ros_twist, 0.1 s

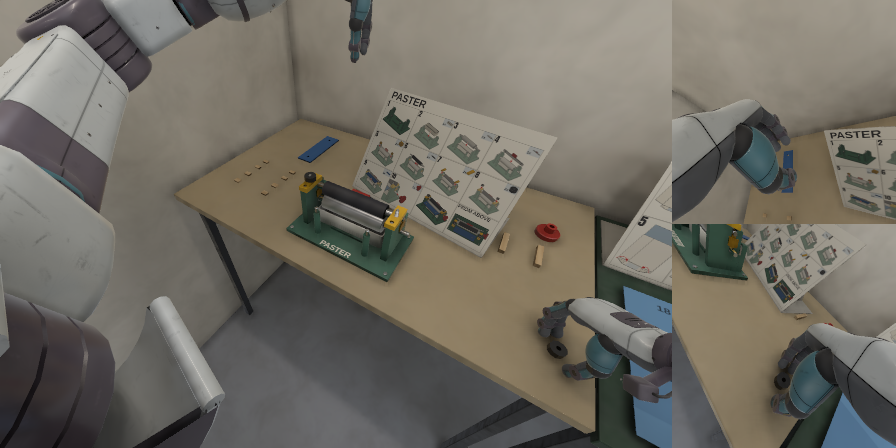R 644 -79 824, 1 1 -100, 73 68 1, 48, tips 21 24 153, 34 93 155, 9 92 155. L 776 591 1169, 0 0 -100, -82 -57 0, 43, tips 22 -26 153, 34 -90 154, 9 -89 154. Base. Head 47 45. Camera 205 59 1348, 48 52 -71, 73 -69 0

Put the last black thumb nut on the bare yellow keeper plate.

right_twist: {linear: {x: 0.002, y: 0.000, z: -0.004}, angular: {x: 0.00, y: 0.00, z: 0.00}}
right_gripper: {position: 0.048}
right_thumb: {thumb_x: 0.000, thumb_y: 0.000, thumb_z: 0.000}
right_index: {index_x: 0.000, index_y: 0.000, index_z: 0.000}
right_middle: {middle_x: 0.000, middle_y: 0.000, middle_z: 0.000}
left_twist: {linear: {x: 0.000, y: 0.000, z: 0.000}, angular: {x: 0.00, y: 0.00, z: 0.00}}
left_gripper: {position: 0.042}
left_thumb: {thumb_x: 0.000, thumb_y: 0.000, thumb_z: 0.000}
left_index: {index_x: 0.000, index_y: 0.000, index_z: 0.000}
left_middle: {middle_x: 0.000, middle_y: 0.000, middle_z: 0.000}
cmd_vel: {linear: {x: 0.000, y: 0.000}, angular: {z: 0.00}}
head: {pan: 0.00, tilt: 0.00}
